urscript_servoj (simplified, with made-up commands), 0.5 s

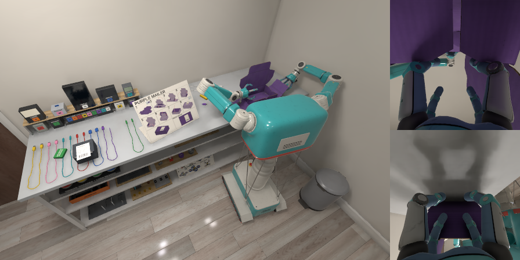R joints 67 78 -60 77 -48 84 48, 495 -375 57, -8 62 -78, -77 45 44, 50, tips 0 -32 123, 31 0 123, 0 31 123, -32 0 123. L joints 102 48 -110 113 100 28 -52, 451 -49 109, 20 -97 -11, 66 22 -72, 74, tips 0 44 123, 44 0 124, 0 -44 123, -44 0 123. Torso joints 300. Base. Camera -615 736 973, 66 -19 -73, -28 -96 0
right: servoj([1.1636, 1.3700, -1.0416, 1.3383, -0.8441, 1.4728, 0.8307])
right: rq_move(155)
right: set_thumb([0.000, -0.032, 0.123])
right: set_index([0.031, 0.000, 0.123])
right: set_middle([0.000, 0.031, 0.123])
right: set_ring([-0.032, 0.000, 0.123])
left: servoj([1.7741, 0.8367, -1.9127, 1.9804, 1.7520, 0.4895, -0.9056])
left: rq_move(105)
left: set_thumb([0.000, 0.044, 0.123])
left: set_index([0.044, 0.000, 0.124])
left: set_middle([0.000, -0.044, 0.123])
left: set_ring([-0.044, 0.000, 0.123])
set_torso([0.300])
set_base([0.000, 0.000, 0.0000])

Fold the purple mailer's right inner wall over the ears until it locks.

right: servoj([1.2244, 1.3601, -1.0405, 1.5265, -0.8923, 1.3830, 1.0341])
right: rq_move(153)
right: set_index([0.032, 0.000, 0.123])
right: set_middle([0.000, 0.031, 0.122])
right: set_ring([-0.031, 0.000, 0.123])
left: servoj([1.7484, 0.8249, -1.9198, 1.9707, 1.7416, 0.5042, -0.9144])
left: rq_move(94)
left: set_thumb([0.000, 0.049, 0.123])
left: set_index([0.059, 0.000, 0.121])
set_base([0.000, 0.000, 0.0002])
